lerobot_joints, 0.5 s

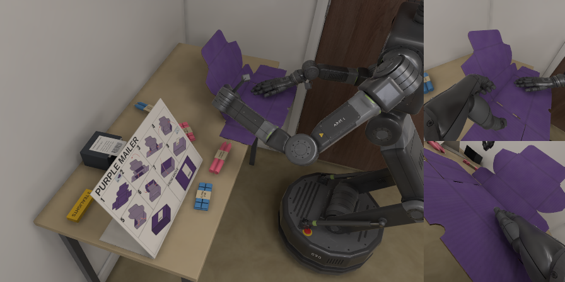R joints 2 14 -22 100 21 -44 -5, 443 -85 743, 21 17 -96, 86 44 26, 29, tips 56 104 75, 27 143 98, 4 154 102, -18 144 98, -40 123 85. L joints 37 39 -28 79 95 -69 -8, 501 186 917, -31 -60 -74, -86 51 -5, 73, tips 14 -2 125, 21 -90 126, 4 -91 126, -12 -91 121, -28 -93 108. Torso joints 329. Base. Camera 92 1179 1769, 33 -62 -71, -88 -48 1
{"right_j1.pos": 2.3, "right_j2.pos": 13.9, "right_j3.pos": -21.9, "right_j4.pos": 100.2, "right_j5.pos": 20.9, "right_j6.pos": -44.0, "right_j7.pos": -5.5, "right_grip.pos": 31, "right_thumb_x.pos": 55.9, "right_thumb_y.pos": 103.6, "right_thumb_z.pos": 74.6, "right_index_x.pos": 26.5, "right_index_y.pos": 142.5, "right_index_z.pos": 98.4, "right_middle_x.pos": 4.3, "right_middle_y.pos": 153.6, "right_middle_z.pos": 101.8, "right_ring_x.pos": -17.7, "right_ring_y.pos": 144.2, "right_ring_z.pos": 97.8, "right_little_x.pos": -39.9, "right_little_y.pos": 122.9, "right_little_z.pos": 85.1, "left_j1.pos": 37.3, "left_j2.pos": 39.0, "left_j3.pos": -27.9, "left_j4.pos": 79.2, "left_j5.pos": 95.1, "left_j6.pos": -69.2, "left_j7.pos": -7.8, "left_grip.pos": 76, "left_thumb_x.pos": 14.4, "left_thumb_y.pos": -2.5, "left_thumb_z.pos": 124.5, "left_index_x.pos": 21.1, "left_index_y.pos": -90.3, "left_index_z.pos": 125.8, "left_middle_x.pos": 4.2, "left_middle_y.pos": -90.7, "left_middle_z.pos": 125.7, "left_ring_x.pos": -12.4, "left_ring_y.pos": -91.4, "left_ring_z.pos": 121.5, "left_little_x.pos": -27.6, "left_little_y.pos": -92.9, "left_little_z.pos": 107.8, "t1.pos": 329.1, "forward.pos": 0.0, "left.pos": 0.0, "turn_left.pos": 0.0}

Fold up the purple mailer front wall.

{"right_j1.pos": 3.4, "right_j2.pos": 13.5, "right_j3.pos": -22.3, "right_j4.pos": 98.3, "right_j5.pos": 20.8, "right_j6.pos": -48.2, "right_j7.pos": -4.7, "right_grip.pos": 16, "right_thumb_x.pos": 55.9, "right_thumb_y.pos": 103.6, "right_thumb_z.pos": 74.6, "right_index_x.pos": 26.6, "right_index_y.pos": 143.7, "right_index_z.pos": 94.9, "right_middle_x.pos": 4.4, "right_middle_y.pos": 132.6, "right_middle_z.pos": 119.7, "right_ring_x.pos": -18.5, "right_ring_y.pos": 134.6, "right_ring_z.pos": 107.4, "right_little_x.pos": -40.0, "right_little_y.pos": 122.5, "right_little_z.pos": 85.7, "left_j1.pos": 45.7, "left_j2.pos": 29.5, "left_j3.pos": -44.0, "left_j4.pos": 83.1, "left_j5.pos": 75.2, "left_j6.pos": -70.8, "left_j7.pos": -22.5, "left_grip.pos": 76, "left_thumb_x.pos": 14.5, "left_thumb_y.pos": -2.1, "left_thumb_z.pos": 124.3, "left_index_x.pos": 21.0, "left_index_y.pos": -89.9, "left_index_z.pos": 125.8, "left_middle_x.pos": 4.2, "left_middle_y.pos": -90.2, "left_middle_z.pos": 125.8, "left_ring_x.pos": -12.4, "left_ring_y.pos": -91.8, "left_ring_z.pos": 121.1, "left_little_x.pos": -27.6, "left_little_y.pos": -93.2, "left_little_z.pos": 108.4, "t1.pos": 328.6, "forward.pos": 0.1, "left.pos": 0.0, "turn_left.pos": 0.0}
